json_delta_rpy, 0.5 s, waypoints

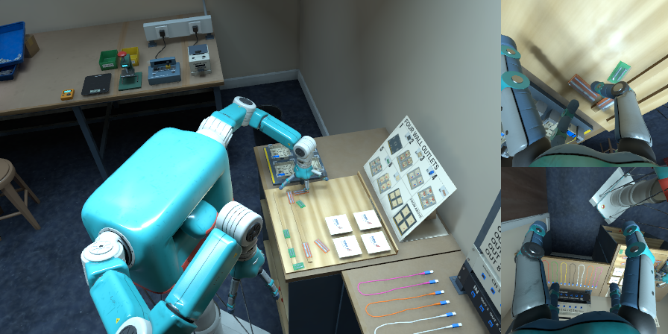R 382 -172 1314, 0 0 -100, 0 100 0, 126, tips 0 -73 123, 72 0 123, 0 72 123, -72 0 123. L 226 549 875, 0 0 -100, 63 -77 0, 30, tips 0 22 123, 98 0 106, 0 -21 123, -98 0 107. Base. Camera 682 -598 2170, -38 62 -69, 88 47 -7

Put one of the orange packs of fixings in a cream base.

{"right": {"position": {"x": 0.1, "y": -0.1, "z": -0.1}}, "left": {"position": {"x": -1.9, "y": 9.1, "z": -17.1}, "rotation": {"roll": 0.5, "pitch": -0.1, "yaw": 0.0}, "index": {"index_x": 0.1, "index_y": 0.0, "index_z": -0.2}, "middle": {"middle_x": 0.0, "middle_y": -0.1, "middle_z": 0.0}, "ring": {"ring_x": 0.6, "ring_y": 0.0, "ring_z": 0.4}}, "base": {"forward": 0.0, "left": 0.1, "turn_left": 0.0}}
